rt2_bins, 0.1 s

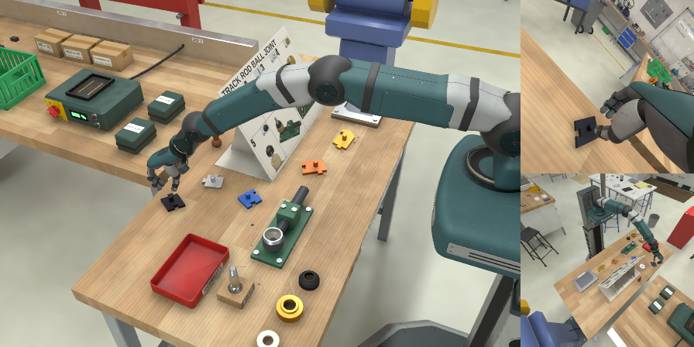R 818 93 67, 0 0 -100, 99 11 0, 25, tips 15 27 124, 23 67 125, 7 66 125. Base. Camera 154 841 961, 34 -66 -67, -91 -42 -4

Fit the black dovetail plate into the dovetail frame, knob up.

0 127 129 123 128 128 128 189 128 128 128 128 128 128 128 128 128 128 128 128
